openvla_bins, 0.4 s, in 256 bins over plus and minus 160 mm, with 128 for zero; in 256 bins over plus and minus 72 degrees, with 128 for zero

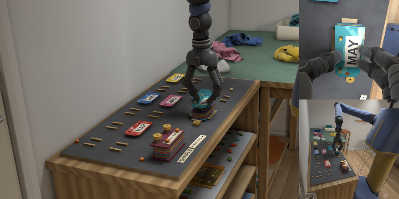R 188 -11 1501, 8 94 34, 89 9 -45, 30, tips 0 -25 177, 15 27 179, -15 27 178. Base. Camera 617, -6 -93 -36

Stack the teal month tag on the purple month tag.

128 135 131 128 128 128 26 128 128 128 128 128 128 128 128 128 128 128 128
